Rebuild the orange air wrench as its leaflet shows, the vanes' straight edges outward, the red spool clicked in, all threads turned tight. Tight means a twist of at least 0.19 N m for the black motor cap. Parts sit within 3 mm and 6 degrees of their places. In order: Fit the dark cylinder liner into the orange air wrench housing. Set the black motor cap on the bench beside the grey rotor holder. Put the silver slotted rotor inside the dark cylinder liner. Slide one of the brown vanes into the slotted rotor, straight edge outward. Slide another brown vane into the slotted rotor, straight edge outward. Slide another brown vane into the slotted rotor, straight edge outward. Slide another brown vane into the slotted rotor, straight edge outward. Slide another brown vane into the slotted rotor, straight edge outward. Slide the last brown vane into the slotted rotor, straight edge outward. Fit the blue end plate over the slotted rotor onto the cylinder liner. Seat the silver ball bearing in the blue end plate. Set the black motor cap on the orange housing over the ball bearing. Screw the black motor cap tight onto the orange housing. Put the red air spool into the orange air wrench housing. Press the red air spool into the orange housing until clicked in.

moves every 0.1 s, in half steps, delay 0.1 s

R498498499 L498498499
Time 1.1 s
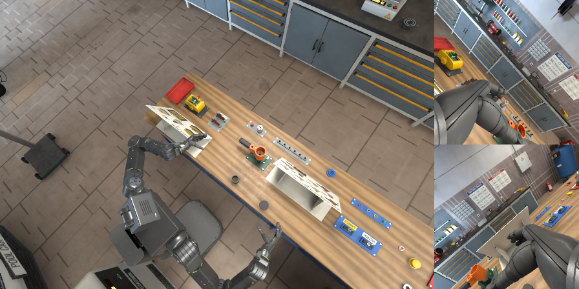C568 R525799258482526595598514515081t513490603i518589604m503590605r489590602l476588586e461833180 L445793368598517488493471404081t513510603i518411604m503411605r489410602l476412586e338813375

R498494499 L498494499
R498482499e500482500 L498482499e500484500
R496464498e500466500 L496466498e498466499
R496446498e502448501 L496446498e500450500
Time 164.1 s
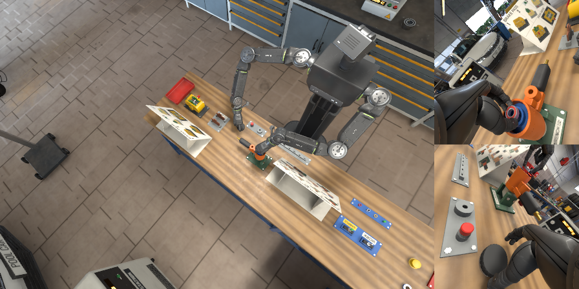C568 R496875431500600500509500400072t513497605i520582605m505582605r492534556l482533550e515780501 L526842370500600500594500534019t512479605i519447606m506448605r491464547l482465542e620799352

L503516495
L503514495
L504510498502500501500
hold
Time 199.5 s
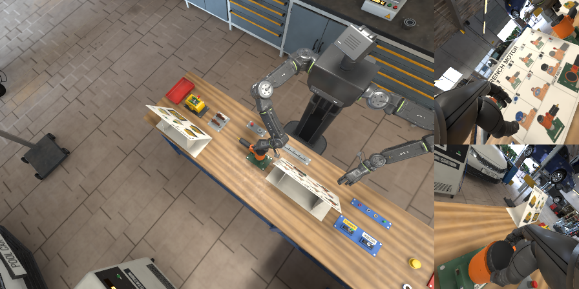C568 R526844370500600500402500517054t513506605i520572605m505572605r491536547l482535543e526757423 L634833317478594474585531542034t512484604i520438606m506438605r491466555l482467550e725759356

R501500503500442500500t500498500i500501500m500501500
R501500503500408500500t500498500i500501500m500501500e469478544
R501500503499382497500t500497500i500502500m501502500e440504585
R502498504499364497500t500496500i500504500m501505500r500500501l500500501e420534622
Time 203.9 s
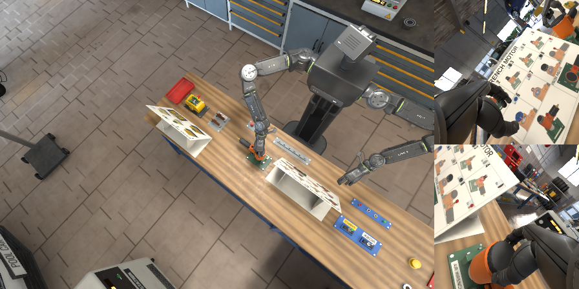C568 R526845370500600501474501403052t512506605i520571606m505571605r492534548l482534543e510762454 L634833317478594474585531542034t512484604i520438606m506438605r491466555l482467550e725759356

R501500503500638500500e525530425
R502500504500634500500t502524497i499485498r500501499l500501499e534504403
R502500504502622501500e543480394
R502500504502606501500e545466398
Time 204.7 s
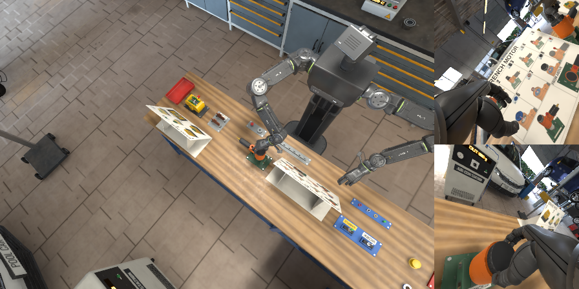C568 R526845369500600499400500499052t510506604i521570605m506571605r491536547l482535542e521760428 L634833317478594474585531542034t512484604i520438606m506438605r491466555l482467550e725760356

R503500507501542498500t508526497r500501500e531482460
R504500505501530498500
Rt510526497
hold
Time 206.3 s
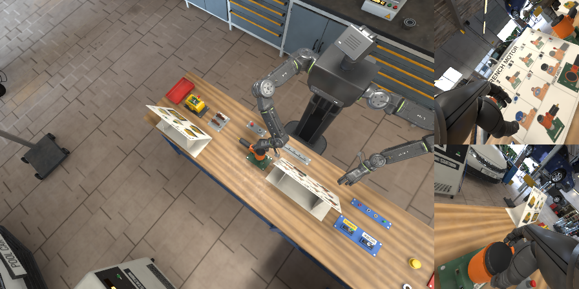C568 R526841370500600500402500519065t510500605i520578606m506578605r492536548l482534543e527752422 L634833317478594474585531542034t512484604i520438606m506438605r491466555l482467550e725759356

Ri500501500l500499503
Rt502500500m499500500r500498504l500499505
R501498503i500499500r500499504
Rr500499503
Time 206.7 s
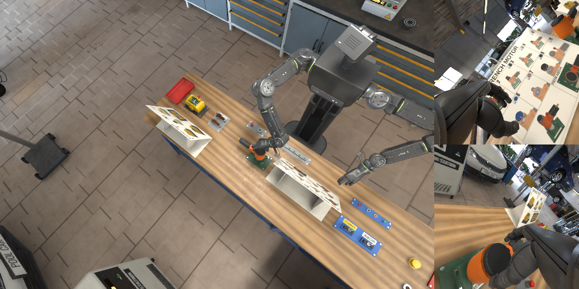C568 R526841370500600500402500519066t512500605i520579606m505579605r492534553l482532548e527752422 L634833317478594474585531542034t512484604i520438606m506438605r491466555l482467550e725759356

Rr500500502
R499496504t500502500i500498500m500497500l501500501
R499484504500498500500t500508500i500493500m500491500r500500501e506480499
R498472511500492500500t500511500i500489500m500488500e509458501
R495474526500480500500t500511500i500489500m500488500
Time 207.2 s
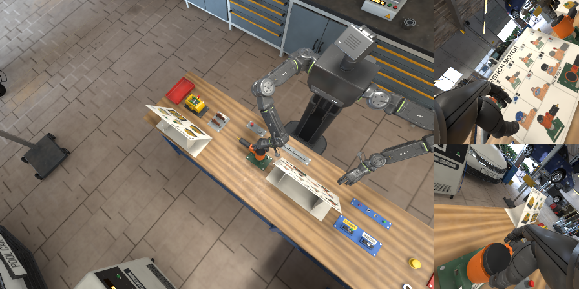C568 R526840370500600500402500519061t513502605i520576606m505576605r492534555l482532550e527751422 L634833317478594474585531542034t512484604i520438606m506438605r491466555l482467550e725759356

R493482543500470500500t500510500i500489500m500495500
R491498558500460500500t500503500i500495500m500495500
R488508566500456500500t500503500i500496500m500496500
R489516569500452500500t500499500m500499500e457496565
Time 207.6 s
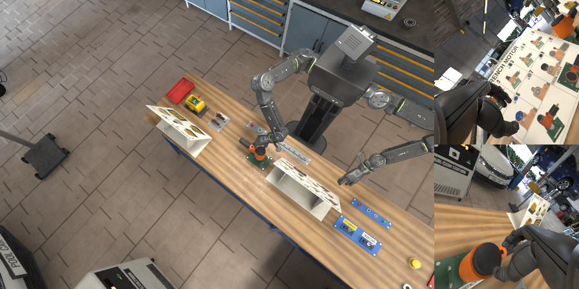C568 R525837376500600500400500501037t513514605i520563606m505564605r492534555l482532550e523744429 L634833317478594474585531542034t512484604i520438606m506438605r491466555l482467550e725759356

R490518567500452500500t500507499i499495499m500497499r500500499l500501499e454506575
R491520568500452500500t500502500i500499500m500499500r500499500l500501500e450520584
R492522567500452500500t500506499i500498499m500497499r500500499e450530592
R491524568500452500500t500499500i500502500m500500501r500500501l500500501e453534598
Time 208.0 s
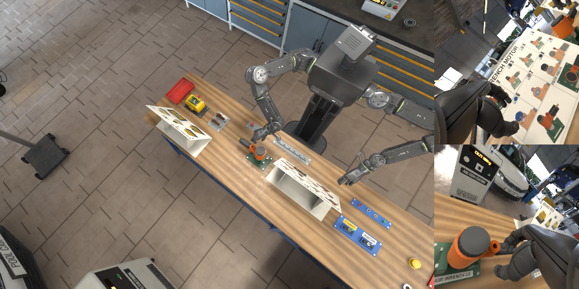C568 R523840385500600500403500477030t513518604i520560605m505561605r492534555l482533549e518744438 L634833317478594474585531542034t512484604i520438606m506438605r491466555l482467550e725759356

R490526567500452500500e458538601
R490526567500452500500e463542612
R491528566498452499500e471542615
R491528566498452499500e480538616
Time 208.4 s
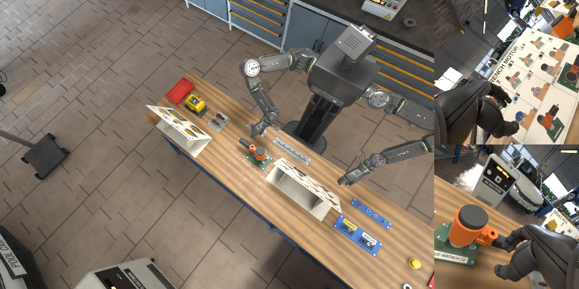C568 R521844397500600500414500448032t513517604i520561605m505561606r492534556l482533550e509752460 L634833317478594474585531542034t512484604i520438606m506438605r491466555l482467550e725759356

R491528566500452500500e489540617
R492528564500452500500e496536617
R490530563500452500500e503536616
R490532563498452499500e512536610
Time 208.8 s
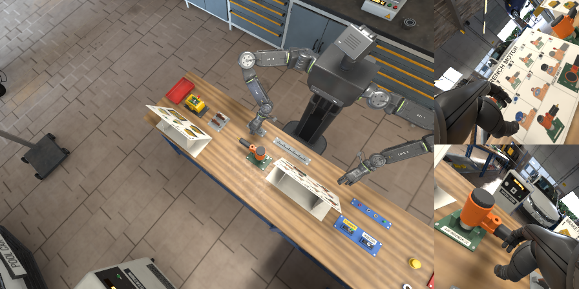C568 R520849408500600500432500427032t513517604i520561605m505561606r492534556l482533550e508758479 L634833317478594474585531542034t512484604i520438606m506438605r491466555l482467550e725759356

R490534563500452500500e516534608
R490534563500452500500e522530598
R491536561500452500500e525528586
R492536559498452499500e524520573
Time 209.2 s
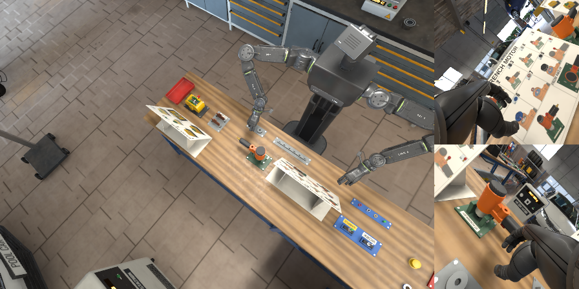C568 R518855417500600500454500411032t513517604i520561605m505561606r492534556l482533550e511763495 L634833317478594474585531542034t512484604i520438606m506438605r491466555l482467550e725759356

R493540558498452499500e522518557
R493540555500452500500e518514543
R494544553500452500500e513514528
R493546548500452500500e505512510
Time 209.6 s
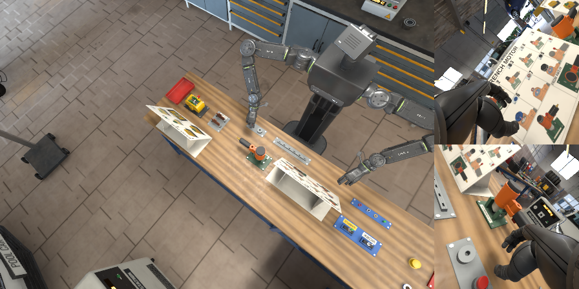C568 R517862427500600500481500402032t513517604i520561605m505561606r492534556l482533550e514766504 L634833317478594474585531542034t512484604i520438606m506438605r491466555l482467550e725759355

R495548540500456500500e499512494
R495546526498464499500e493512478
R497544515499474502500e488516471
R498544506
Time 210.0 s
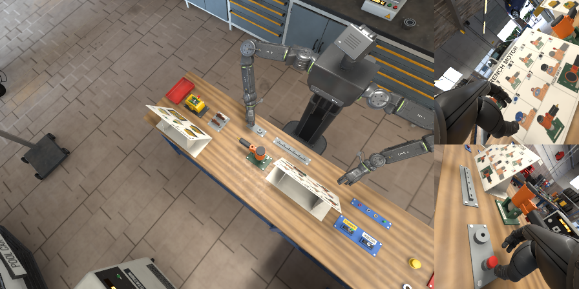C568 R516869433501600500504500400032t513517604i520561605m505561606r492534556l482533550e514768502 L634833317478594474585531542034t512484604i520438606m506438605r491466555l482467550e725759355

R501542503
R501528503500498500500
R501514503
hold
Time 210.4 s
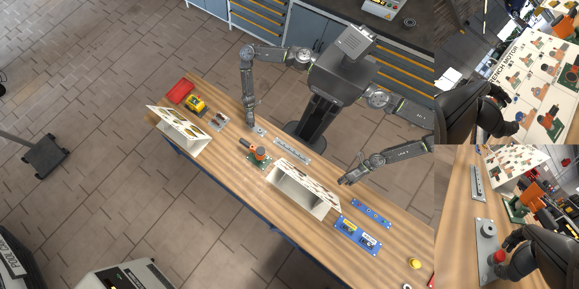C568 R516875433500600500509500400032t513517604i520561605m505561606r492534556l482533550e513772500 L634833317478594474585531542034t512484604i520438606m506438605r491466555l482467550e725759355

hold
hold
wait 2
R503500499
hold
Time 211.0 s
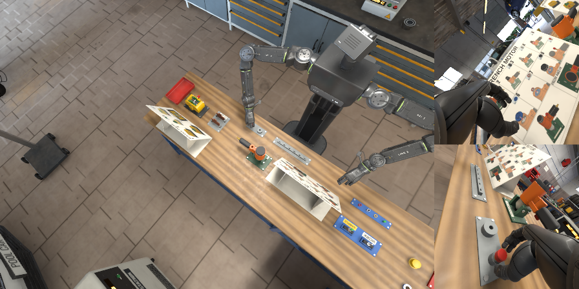C568 R516876433500600500509500400032t513517604i520561605m505561606r492534556l482533550e513772500 L634833317478594474585531542034t512484604i520438606m506438605r491466555l482467550e725760355

hold
hold
R502498501
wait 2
R504498501
Rt500503500i500498500m500497499
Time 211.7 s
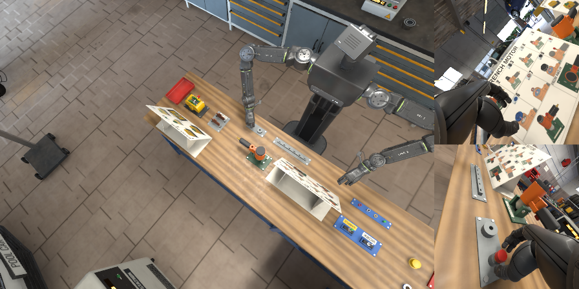C568 R516876433500600500509500400032t513517604i520561605m505561606r492534556l482533550e513772500 L634833317478594474585531542034t512484604i520438606m506438605r491466555l482467550e725760355

R504500501t500505500i500496500m500494499
Rm500495500
Rt500504500i500496500m500496500
Rt500504500i500496500m500496500
